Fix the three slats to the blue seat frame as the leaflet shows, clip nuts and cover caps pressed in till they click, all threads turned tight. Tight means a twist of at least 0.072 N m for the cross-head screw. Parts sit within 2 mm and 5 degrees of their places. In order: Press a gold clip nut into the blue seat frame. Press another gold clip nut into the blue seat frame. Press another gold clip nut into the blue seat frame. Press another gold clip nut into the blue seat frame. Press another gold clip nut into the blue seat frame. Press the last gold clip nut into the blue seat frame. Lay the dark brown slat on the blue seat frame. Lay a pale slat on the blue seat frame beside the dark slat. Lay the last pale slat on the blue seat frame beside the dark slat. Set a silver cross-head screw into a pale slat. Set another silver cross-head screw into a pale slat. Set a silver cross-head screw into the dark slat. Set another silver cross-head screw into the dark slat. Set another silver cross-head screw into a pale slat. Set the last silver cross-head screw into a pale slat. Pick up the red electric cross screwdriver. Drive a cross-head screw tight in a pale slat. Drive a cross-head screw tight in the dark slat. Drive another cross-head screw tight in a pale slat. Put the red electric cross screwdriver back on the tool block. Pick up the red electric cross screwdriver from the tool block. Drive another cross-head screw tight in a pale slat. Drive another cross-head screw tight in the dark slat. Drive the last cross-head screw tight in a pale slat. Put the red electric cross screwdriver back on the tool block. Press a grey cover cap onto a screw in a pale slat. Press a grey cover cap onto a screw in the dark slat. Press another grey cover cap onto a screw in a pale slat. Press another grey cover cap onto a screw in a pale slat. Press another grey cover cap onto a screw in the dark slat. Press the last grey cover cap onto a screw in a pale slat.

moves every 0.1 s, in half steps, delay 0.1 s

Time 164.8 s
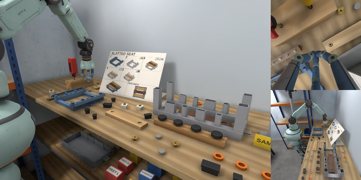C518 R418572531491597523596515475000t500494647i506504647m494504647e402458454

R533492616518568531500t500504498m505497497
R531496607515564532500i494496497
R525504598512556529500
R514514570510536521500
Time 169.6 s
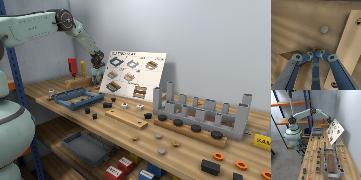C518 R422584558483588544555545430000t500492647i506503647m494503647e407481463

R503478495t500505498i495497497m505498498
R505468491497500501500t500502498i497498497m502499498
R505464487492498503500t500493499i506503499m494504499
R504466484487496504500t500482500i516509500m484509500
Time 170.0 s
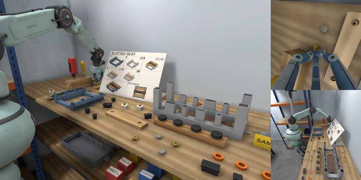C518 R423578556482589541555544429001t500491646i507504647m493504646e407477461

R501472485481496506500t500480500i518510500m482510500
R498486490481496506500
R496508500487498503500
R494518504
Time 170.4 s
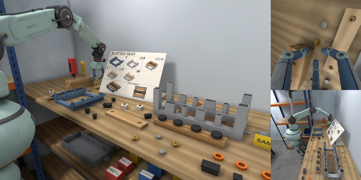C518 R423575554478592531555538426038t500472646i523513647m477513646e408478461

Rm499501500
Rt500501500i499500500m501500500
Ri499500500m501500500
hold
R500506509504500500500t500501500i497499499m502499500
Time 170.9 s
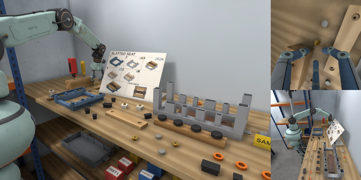C518 R422577554478593530555537425040t500472646i524514647m476514646e407481463

R501518525514498498500t500505499i493496498m506497498
R500530536521498497500t500501500i498499500m501499500
R497536537521500497500t500504499i495497499m505497499
R496534529515500497500t500501500i500500501m500500501
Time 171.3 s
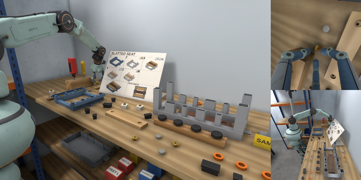C518 R422581560479589539557544430033t500475646i520512646m479512646e407485464

R496526521t500504499i496497498m505497498
R496516512t500499501i502501501m499501501
Rt500499501
hold
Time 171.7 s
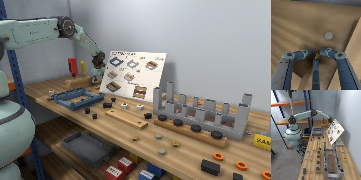C518 R422586564480588543557546432027t500477646i518510645m481511645e407489465

hold
hold
Rt500510500i496498500m504497500
hold
Rt500505500i496497500m504497500
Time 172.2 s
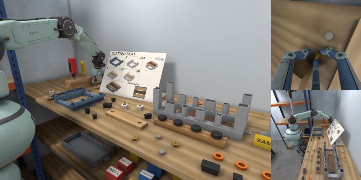C518 R421586564480588544557547433024t500483647i518511647m482510647e407489465

Rt500503500i496497500m504498500
Rt500501500i499500500m501500500
Rt500504499i495498498m505498498
Rt500507497i491496495m509495495
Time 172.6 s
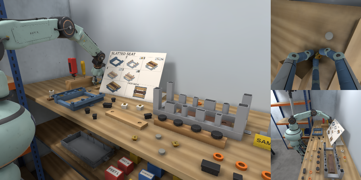C518 R421586564480588544557547433020t500485647i517509647m483509647e407489465

R500502500t500508496i489494494m511494494
hold
hold
Rt500501499i490498496
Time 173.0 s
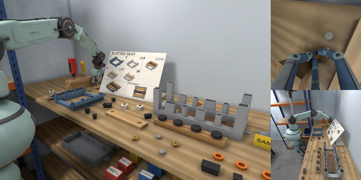C518 R422586564480588544557547433012t500492643i516505645m484506645e407489465

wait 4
Ri490499496
hold
hold
R501496498
R501492498
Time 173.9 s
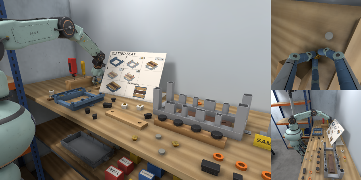C518 R422586564480588544557547433012t500492643i516505645m484506645e407489465

R502488496
R501484494
R505474491
R506464488t500501500
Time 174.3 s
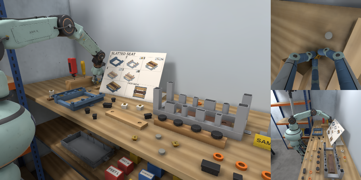C518 R422584563480588544557547432012t500492643i516506645m484506645e407487464

R507458481
R506454474499498497500
R503458459496492491500
R498466443494488486500m511498495
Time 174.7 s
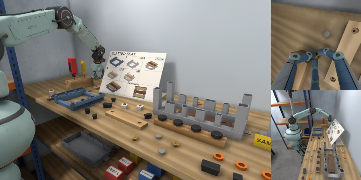C518 R423574558481588543559545433012t500491644i516506645m484506645e407473460

R494478419490482479500
R492488397486476475500i489499496
R491496390485474472500
R492500388483472471500
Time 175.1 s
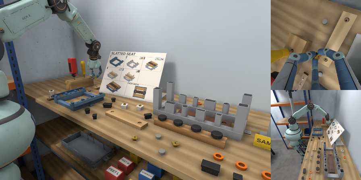C518 R422570542488593536572533439012t500491644i516506645m484506645e404460454

R492500388480472472500
R492500388480472474500
R492500388479472476500
R492500388479472476500
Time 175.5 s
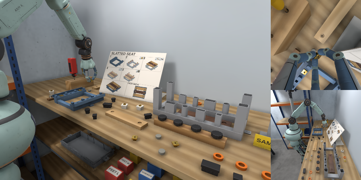C518 R420570515503598522589507455012t500492644i516506645m484506645e398444444

R492502388476472477500
R492504388476472477500
R492512393477472479500
R494524396476474481500
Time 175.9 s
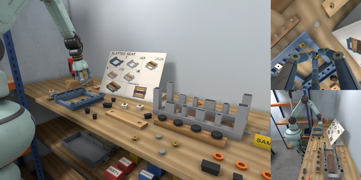C518 R418570490516598508596486475012t500492644i516506645m484506645e394436437

R498546416480480483500
R499562439484484487500
R502560465
R505546485496496498500
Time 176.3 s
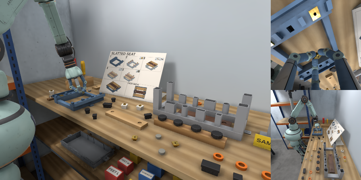C518 R417579474525597499596475491012t500492644i516506645m484506645e394439440

R504526496498498499500m511498496
hold
R500500500
hold
